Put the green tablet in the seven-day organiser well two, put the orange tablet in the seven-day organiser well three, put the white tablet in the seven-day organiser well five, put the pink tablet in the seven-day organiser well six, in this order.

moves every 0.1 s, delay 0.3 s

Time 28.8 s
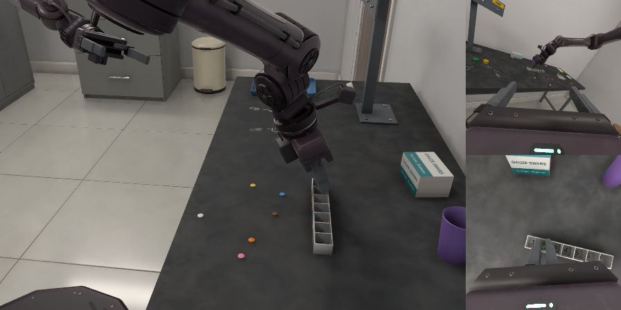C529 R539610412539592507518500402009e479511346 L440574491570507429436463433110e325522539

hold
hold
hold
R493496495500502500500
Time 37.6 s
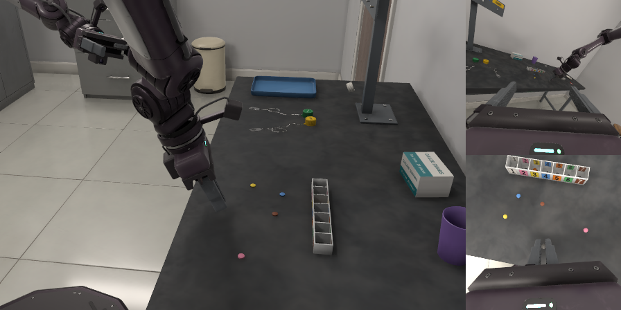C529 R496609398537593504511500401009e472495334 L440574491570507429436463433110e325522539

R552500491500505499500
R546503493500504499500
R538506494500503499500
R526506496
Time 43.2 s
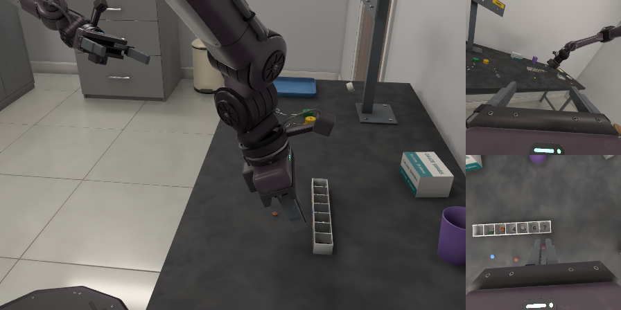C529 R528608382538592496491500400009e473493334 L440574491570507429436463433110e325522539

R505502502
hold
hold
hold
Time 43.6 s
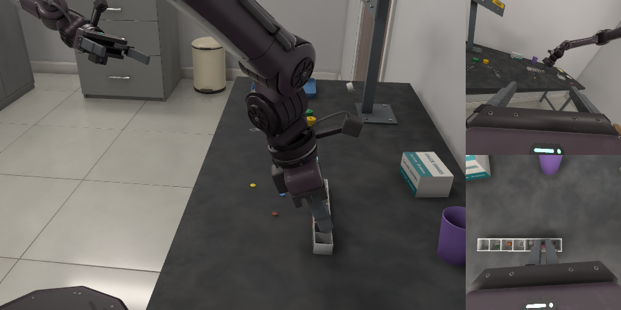C529 R535610385539592497494500400009e474498337 L440574491570507429436463433110e325522539

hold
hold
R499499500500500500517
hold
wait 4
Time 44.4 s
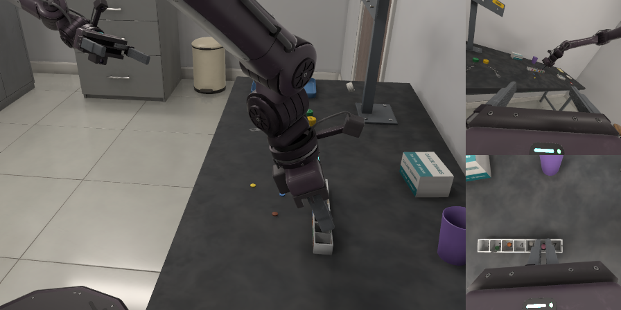C529 R535610385539592497494500400009e474498337 L440574491570507429436463433110e325522539

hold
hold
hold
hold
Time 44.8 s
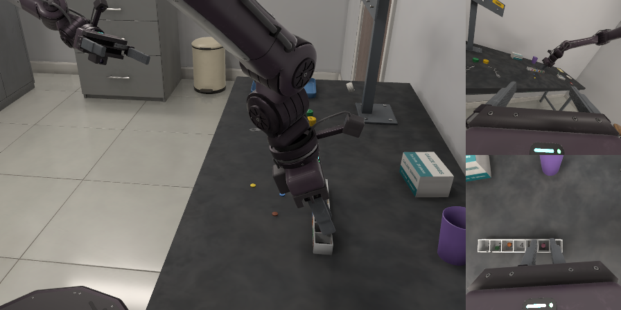C529 R535610385539592497494500400026e474498337 L440574491570507429436463433110e325522539

R496491500500500500540
R491482500500500500540
R484472501500500500540
R477466502500500501540
R472464502500500501540
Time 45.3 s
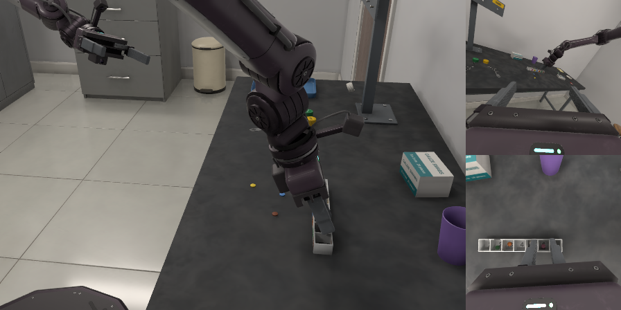C529 R534608385539592497494500400026e474495336 L440574491570507429436463433110e325522539

R469466502500500501540
R471471501500500501540
R476478501500499501540
R482485501500500501533
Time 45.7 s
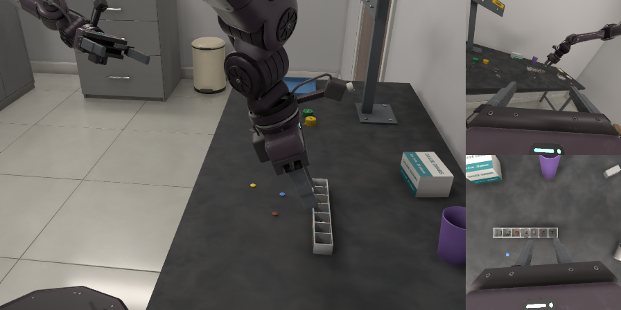C529 R526595385538592497494500400049e471485333 L440574491570507429436463433110e325522539

R488490500
hold
R498498500
hold
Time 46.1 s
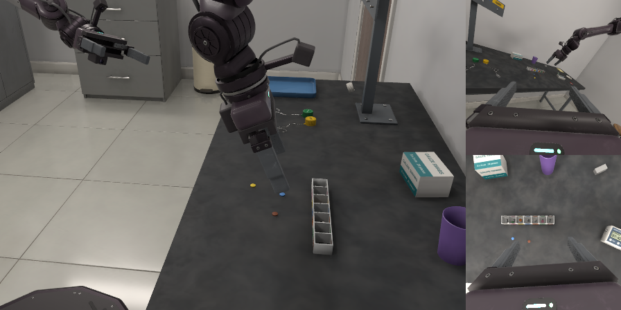C529 R515584386537593498494500400110e467473331 L440574491570507429436463433110e325522539

hold
hold
hold
hold
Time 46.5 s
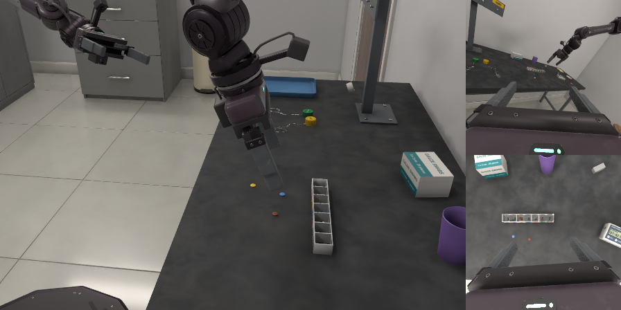C529 R514584386537593497494500400110e467473331 L440574491570507429436463433110e325522539

hold
hold
hold
hold
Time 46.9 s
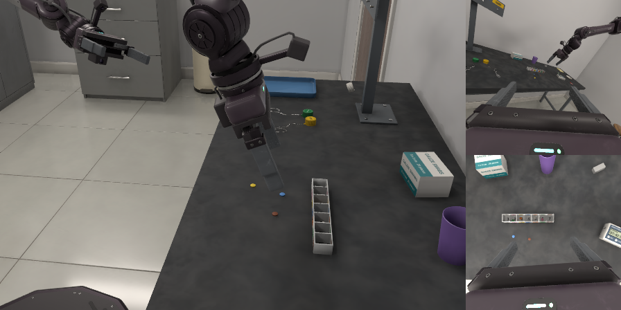C529 R514584386537593497494500400110e467473331 L440574491570507429436463433110e325522539

hold
hold
hold
hold
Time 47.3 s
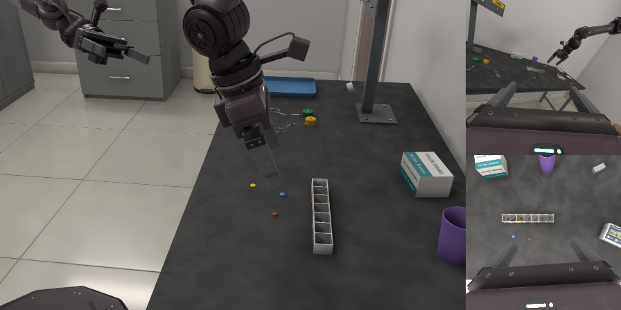C529 R514584386537593497494500400110e467473331 L440574491570507429436463433110e325522539

done
